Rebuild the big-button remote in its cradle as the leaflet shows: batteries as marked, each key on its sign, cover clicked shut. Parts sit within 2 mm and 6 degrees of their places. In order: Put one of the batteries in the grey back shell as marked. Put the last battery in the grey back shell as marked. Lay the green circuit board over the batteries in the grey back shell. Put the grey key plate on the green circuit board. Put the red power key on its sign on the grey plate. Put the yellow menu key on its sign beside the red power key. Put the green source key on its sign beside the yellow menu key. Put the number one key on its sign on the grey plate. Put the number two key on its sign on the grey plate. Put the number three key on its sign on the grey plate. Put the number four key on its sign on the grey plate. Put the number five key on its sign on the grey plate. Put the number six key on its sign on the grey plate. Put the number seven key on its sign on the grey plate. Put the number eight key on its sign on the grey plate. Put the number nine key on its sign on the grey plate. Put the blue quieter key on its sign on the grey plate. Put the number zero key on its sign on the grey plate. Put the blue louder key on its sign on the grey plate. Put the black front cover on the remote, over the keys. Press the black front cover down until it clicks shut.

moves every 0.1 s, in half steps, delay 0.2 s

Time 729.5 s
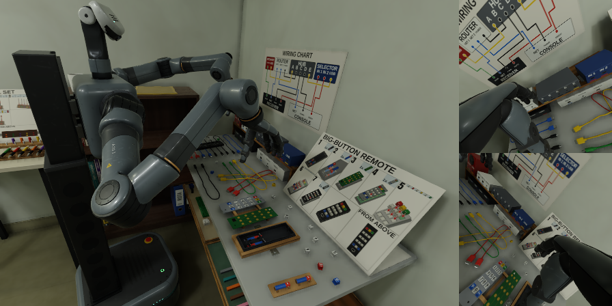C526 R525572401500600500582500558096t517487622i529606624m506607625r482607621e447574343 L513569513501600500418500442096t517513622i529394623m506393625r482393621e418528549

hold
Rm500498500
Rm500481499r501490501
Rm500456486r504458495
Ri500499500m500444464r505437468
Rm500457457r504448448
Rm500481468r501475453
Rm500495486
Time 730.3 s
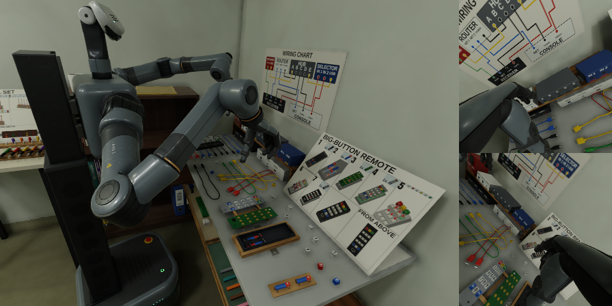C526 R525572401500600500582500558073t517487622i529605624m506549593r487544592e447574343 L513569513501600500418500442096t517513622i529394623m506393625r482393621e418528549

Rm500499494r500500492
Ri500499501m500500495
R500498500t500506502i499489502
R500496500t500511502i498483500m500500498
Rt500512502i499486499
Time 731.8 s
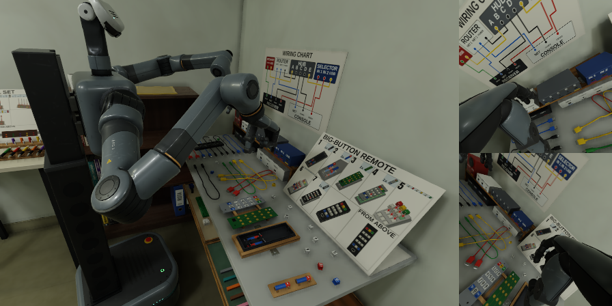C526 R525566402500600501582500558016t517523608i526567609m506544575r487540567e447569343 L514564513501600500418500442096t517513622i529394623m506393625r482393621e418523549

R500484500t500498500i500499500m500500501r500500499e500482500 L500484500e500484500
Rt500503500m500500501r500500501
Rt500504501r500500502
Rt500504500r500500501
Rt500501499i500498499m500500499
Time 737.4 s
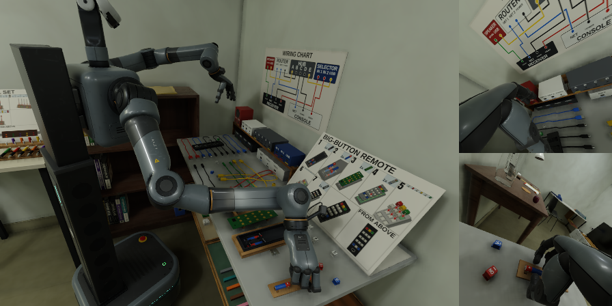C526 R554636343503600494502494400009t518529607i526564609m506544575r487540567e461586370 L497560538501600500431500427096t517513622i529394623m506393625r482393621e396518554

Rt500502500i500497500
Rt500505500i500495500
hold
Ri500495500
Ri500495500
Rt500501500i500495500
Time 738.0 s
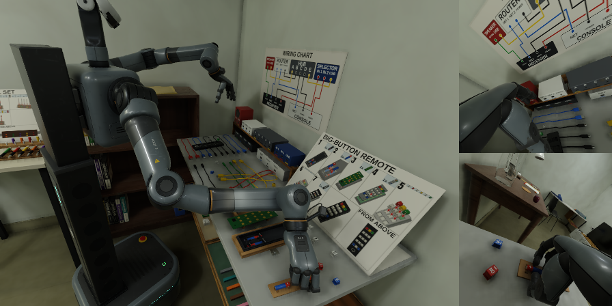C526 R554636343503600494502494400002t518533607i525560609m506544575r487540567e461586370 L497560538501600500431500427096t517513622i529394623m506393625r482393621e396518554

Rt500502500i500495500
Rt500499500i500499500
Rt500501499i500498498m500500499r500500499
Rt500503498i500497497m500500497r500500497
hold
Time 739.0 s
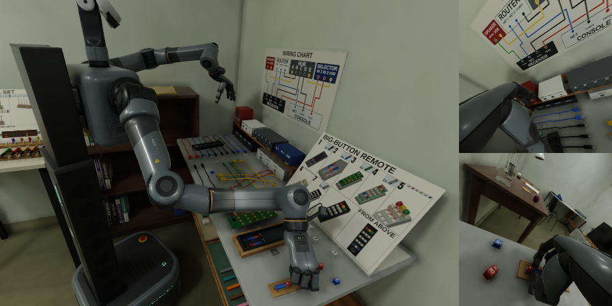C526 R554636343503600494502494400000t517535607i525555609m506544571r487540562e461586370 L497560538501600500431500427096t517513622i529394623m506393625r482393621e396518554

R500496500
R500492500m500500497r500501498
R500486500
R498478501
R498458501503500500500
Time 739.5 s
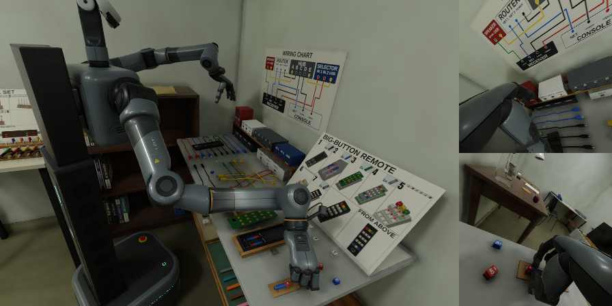C526 R554635343503600494502494400000t518534607i525555609m506544566r487541558e461586370 L497560538501600500431500427096t517513622i529394623m506393625r482393621e396518554

R494440505506498498500
R476440524510496497500
R454454548512496498500e459508487
R441476563513498497500e450518492
R436494570513498497500
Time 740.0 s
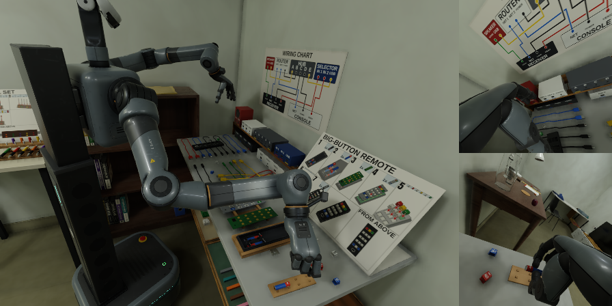C526 R551623347505600500504500400000t518534607i525555609m506544565r487541558e456586366 L497560538501600500431500427096t517513622i529394623m506393625r482393621e396518554

R434502574513496497500
R434502574513496497500
R434506574514498499500e444524514
R439512567514498499500e449520513
R456530548512498498500
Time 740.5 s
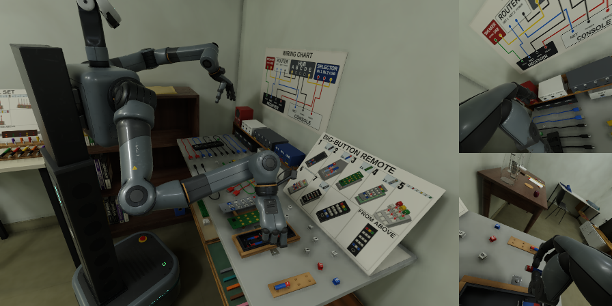C526 R533621366509599511507511401000t518534607i525555609m506544565r487541558e440594369 L497560538501600500431500427096t517513622i529394623m506393625r482393621e396518554

R476546527510498500500
R492546512
R498536504
R498518501
hold
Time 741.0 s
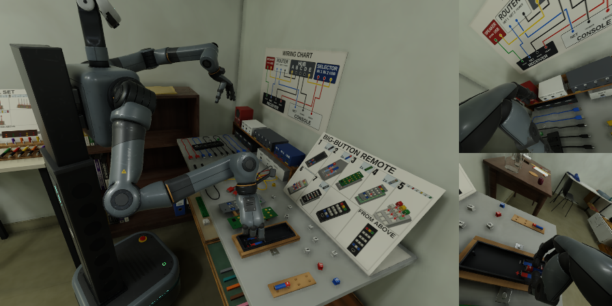C526 R525629375510598519509518402000t518534607i525555609m506544565r487541558e432597372 L497560538501600500431500427096t517513622i529394623m506393625r482393621e396518554

hold
R500500500
hold
R499504498500500503500
R496508498498500507500
R496508498
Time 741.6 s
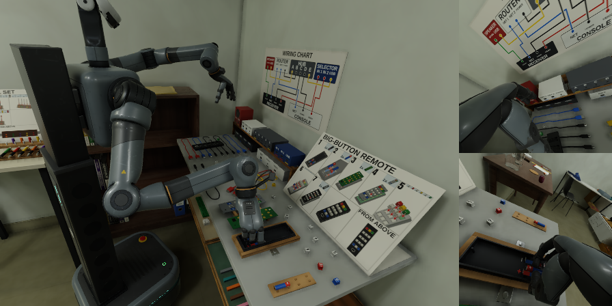C526 R525631375510598519508518402000t518534607i525555609m506544565r487541558e432597372 L497560538501600500431500427096t517513622i529394623m506393625r482393621e396518554

R497506500t500502499i500497498r500501500
R497504500t500501500i500499500
Rt500499500i500501500r500499500
Rt500499500i500502500r500499500
Rt500498500i500503500
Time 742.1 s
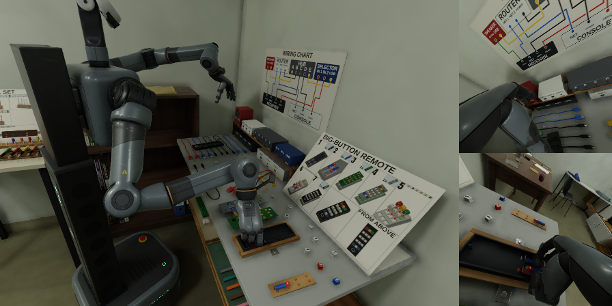C526 R524633375507598518508518402000t517534607i525555609m506544565r487542558e432597372 L497560538501600500431500427096t517513622i529394623m506393625r482393621e396518554

Rt500497500i500503500
Rt500496500i500505501
Rt500499500i500506501
hold
R499502496i500506501 L502500499
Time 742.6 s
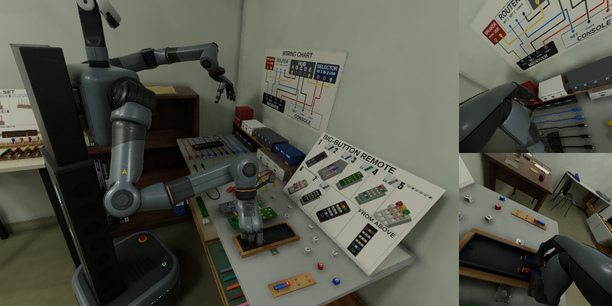C526 R524633375507598518508518402003t517530607i525556608m506544565r487541558e432597372 L497560538501600500431500427096t517513622i529394623m506393625r482393621e396518554

R499502496
Ri500506502
hold
Ri500506503
hold
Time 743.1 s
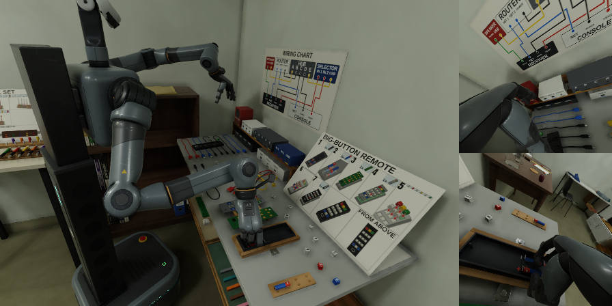C526 R524632375507598518508517402004t517531607i525558608m506544565r487541558e432597372 L497560538501600500431500427096t517513622i529394623m506393625r482393621e396518554

Ri500506503
Ri500506503
Ri500507503
R501498494
R501492494t500499500
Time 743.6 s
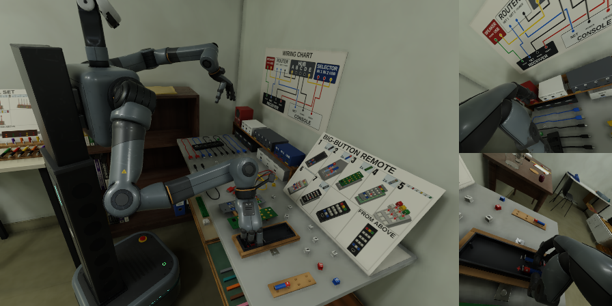C526 R524632375507598518508517402004t517531607i525559609m506544565r487541558e432597372 L497560539501600500431500427096t517513622i529394623m506393625r482393621e396518554

R502468493498502501500
R504444489494502502500i500505500m500500501r500500501e523486487
R517448463488502502500t500499500i500500498m500500505r500500504e529478479 L498500501
R529468433487502503500t500498500i500498498m500500506r500499506e531476475
R537486416487504503500m500500506r500499506e530476476
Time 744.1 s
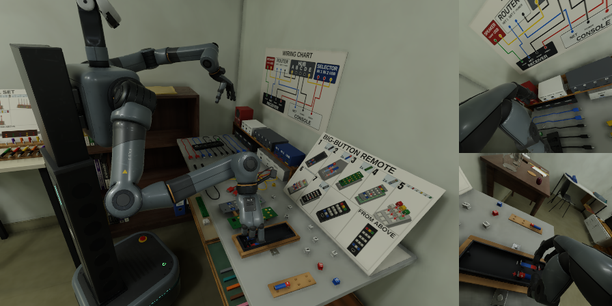C526 R525624372506599514507514401008t517530607i526567611m506544566r487541559e435595369 L497560538501600500431500427096t517513622i529394623m506393625r482393621e396518554

R540496409485504504500m500500505r500500504e529474479
R540500409484504503500r500500503e528472480
R538500410486504501500e529474482
R531514421486502501500m500500501e524480488
R525532439488502502500e519488495
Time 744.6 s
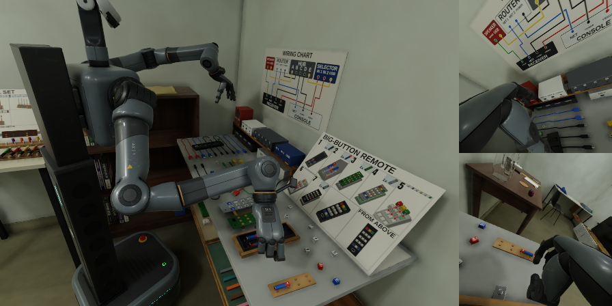C526 R535621349503600502503501400009t517529607i526564609m506544574r487540566e444587363 L497560538501600500431500427096t517513622i529394623m506393625r482393621e396518554

R515544465493502501500
R506546488494500499500
R500530500
R498510501499500498500
hold
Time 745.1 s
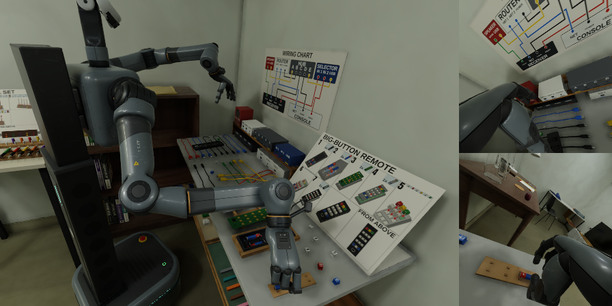C526 R539631337501600494502494400009t517529607i526564609m506544575r487540567e447587364 L497560538501600500431500427096t517513622i529394623m506393625r482393621e396518554

hold
R498512501
R497524503500498500500
R496526501
R497520500
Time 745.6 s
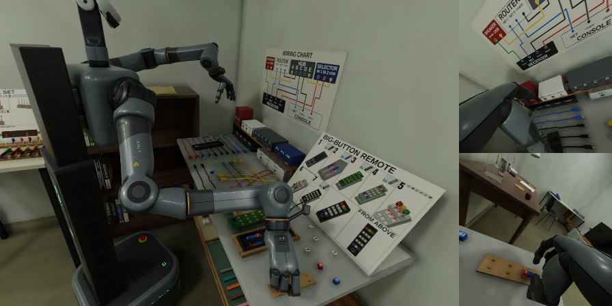C526 R539633338502600494502494400009t517529607i526564609m506544575r487540567e447588364 L497560538501600500431500427096t517513622i529394623m506393625r482393621e396518554

R500510500
hold
hold
Rt500504501i499495500
hold
Ri499495500
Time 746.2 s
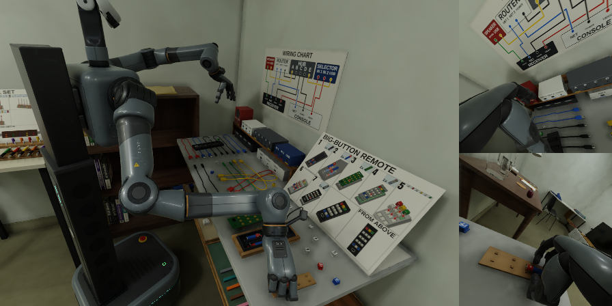C526 R539636338502600494503494400009t517529607i525564609m506544575r487540567e446588365 L497560538501600500431500427096t517513622i529394623m506393625r482393621e396518554

Rt500502500i499494500
Rt500502500i500495500
Rt500502500i500494500
Rt500503500i500500499
Rt500500499i500498498
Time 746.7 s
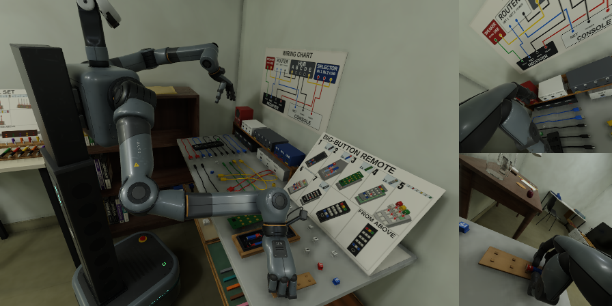C526 R539636338502600494503494400000t517533608i525556610m506544575r487540567e446588365 L497560538501600500431500427096t517513622i529394623m506393625r482393621e396518554

Rt501503498i500496497m500500497r500500498
Rr500500497
Rm500500497
Ri500496499m500500497r500500497
Rm500500497r500500497
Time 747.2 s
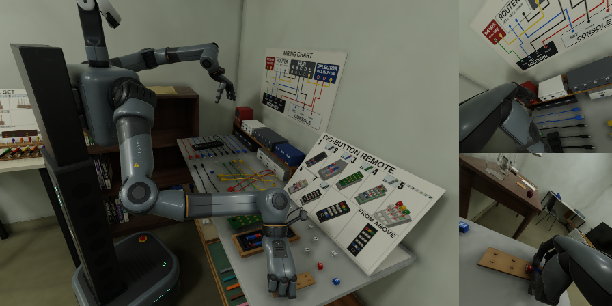C526 R539636337502600494503494400000t517534607i525554609m506544572r487540564e446588365 L497560538501600500431500427096t517513622i529394623m506393625r482393621e396518554

Rm500500497
Rm500500497r500500497
R500498500
R500494500m500500497r500501498
R500490500
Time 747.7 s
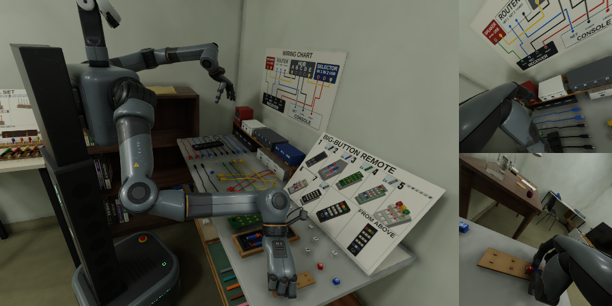C526 R539636337502600494503494400000t517534607i525554609m506544568r487540560e446588365 L497560538501600500431500427096t517513622i529394623m506393625r482393621e396518554

R500484500t501504499i500496498m500501498r500501499
R500476500502490499500
R501468502503472500500
R500466503503456500500e460472466
R500466503504444499500e450466463
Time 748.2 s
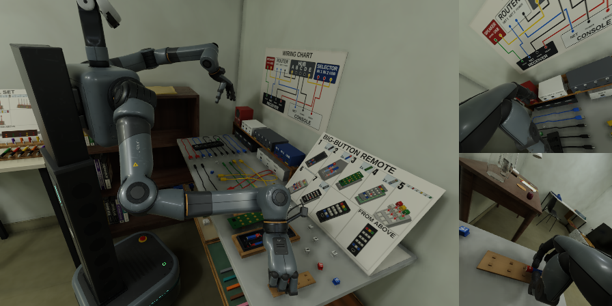C526 R539632338503600495509495401000t517534607i525554609m506545565r487541558e444586362 L497560538501600500431500427096t517513622i529394623m506393625r482393621e396518554

R498470504506440501500e448466467
R496472508506440501500e452466472
R496474514507440502500e454466475 L500500500
R494480521507440502500e460466479
R493486526506440501500e464484490
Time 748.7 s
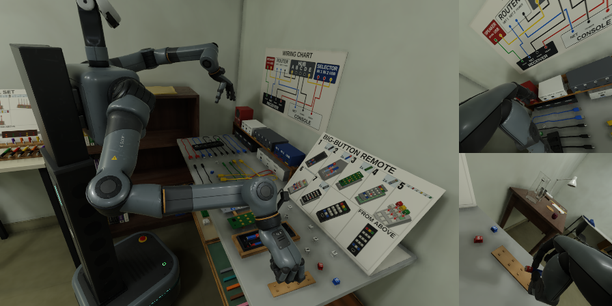C526 R539623339503600500558498419000t517534607i525554609m506545565r487541558e431577354 L497560538501600500431500427096t517513622i529394623m506393625r482393621e396518554

R490492529504440502500e470500501
R490496529505442503500e481512508
R490498529505442503500e487502503
R491500530504440505500e494502502
R490500529503440503500e502494496
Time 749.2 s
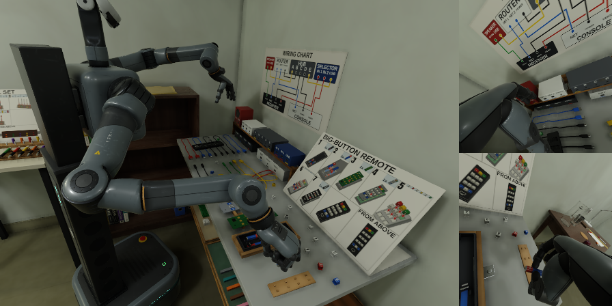C526 R537620347499600506593503463000t517534607i525554609m506545565r487541558e424576353 L497560538501600500431500427096t517513622i529394623m506393625r482393621e396518554

R490502529501440504500e507496497
R490500529502440506500e516502500
R491500530502440506500e522494495
R491500530501440504500e525484490
R490498529499440506500
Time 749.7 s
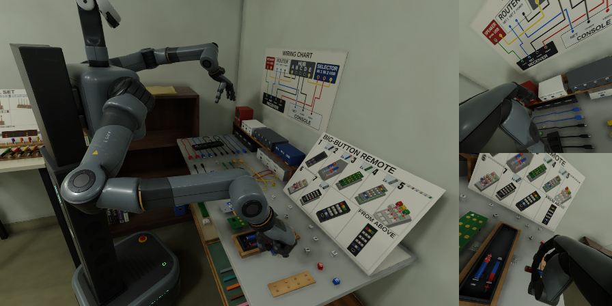C526 R534620355492600505598507520000t517534607i525554609m506545565r487541558e427575352 L497560538501600500431500427096t517513622i529394623m506393625r482393621e396518554

R489498532499440506500
R489500532499442506500
R489500532499442506500
R489500532497440505500
R491504530497440505500
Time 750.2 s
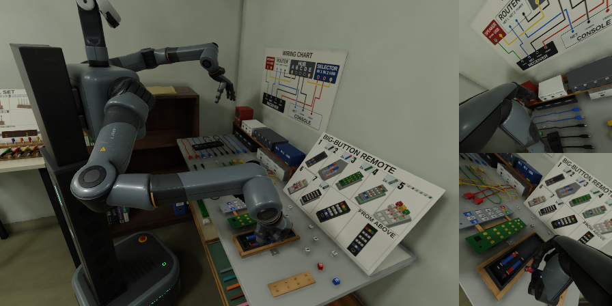C526 R531620364487599498572511569000t517534607i525554609m506545565r487541558e435571350 L497560538501600500431500427096t517513622i529394623m506393625r482393621e396518554

R490510526498440504500
R490516523497440503500
R492522519495440504500
R496526511495442504500
R498530504497452503500
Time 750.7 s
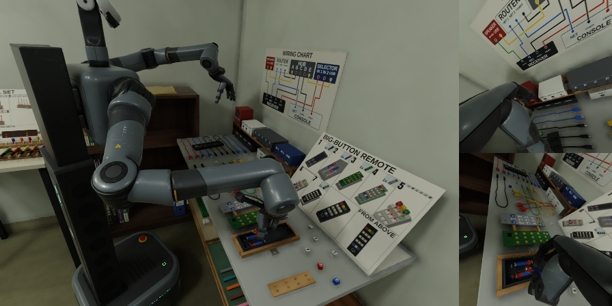C526 R528623371488598487522515596000t517534607i525554609m506545565r487541558e446568351 L497560538501600500431500427096t517513622i529394623m506393625r482393621e396518554

R498530501498472501500
R498522501500488500500
R500510500
hold
hold
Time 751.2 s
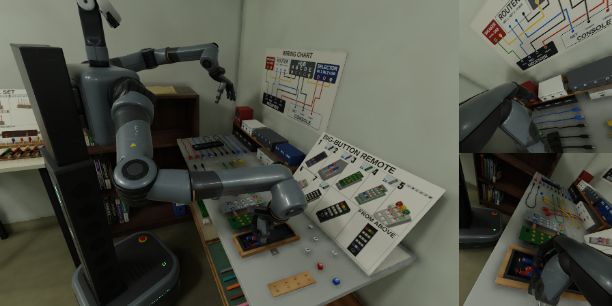C526 R528630372492598483491517598000t517534607i525554609m506545565r487541558e452569353 L497560538501600500431500427096t517513622i529394623m506393625r482393621e396518554

R497504500497500503500
R497508500497502505500
R498508501
R500506500t500503499i500497498r500501500
Rt500501500i500499500
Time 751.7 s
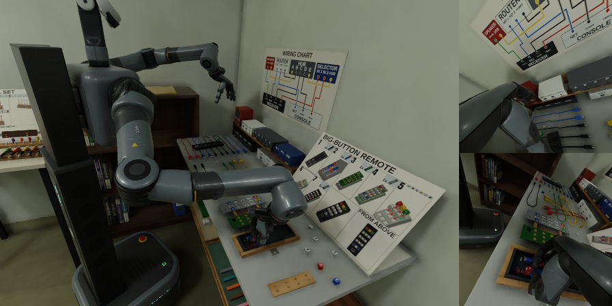C526 R528632372489598481492518598000t517534607i525554609m506545565r487541558e452569353 L497560538501600500431500427096t517513622i529394623m506393625r482393621e396518554

Rt500499500i500501500r500499500
Rt500498500i500502500r500499500
Rt500498500i500502500
Rt500497500i500503500
Rt501496500i501507500m500500502r500500501
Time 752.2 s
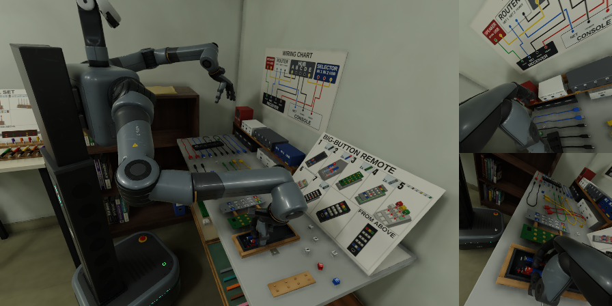C526 R528632372489598481492518598001t517532608i525555609m506545565r487541558e453569354 L497560538501600500431500427096t517513622i529394623m506393625r482393621e396518554

Rt501498500i501509500m500499505r500499504
Rt500501500i501509500m500500506r500499506
Ri501508501m500500506r500500506
Ri501508502m500500505r500500504
hold
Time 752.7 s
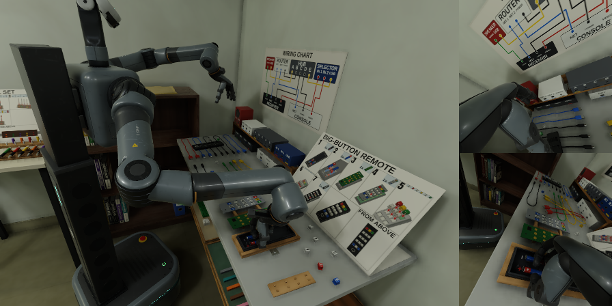C526 R528632371489598481492518598005t517531608i525560607m506544571r487540564e453569353 L497560538501600500431500427096t517513622i529394623m506393625r482393621e396518554

R499502506i501507503m500500502r500500501
Rm500500501r500500501
Ri501507504
R499502506
R499498506
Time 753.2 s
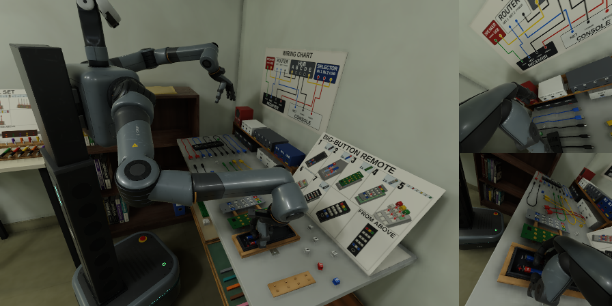C526 R528632371489598481492518598005t517531608i525561608m506544574r487540566e453569353 L497560538501600500431500427096t517513622i529394623m506393625r482393621e396518554

R499490506t500499500i501507503
R499466506502494499500
R498444504506490498500i500502501
R497436515509486498500i500496498
R497444528512486498500i499494498e503484495 L500498497
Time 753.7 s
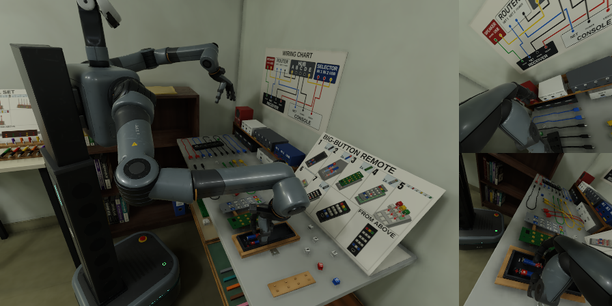C526 R528625373491598483488516598009t517531608i526568611m506544574r487540567e452567353 L497560539501600500431500427096t517513622i529394623m506393625r482393621e396518554

R500466538509488498500
R501486543507490499500
R501498530
R502500512
hold
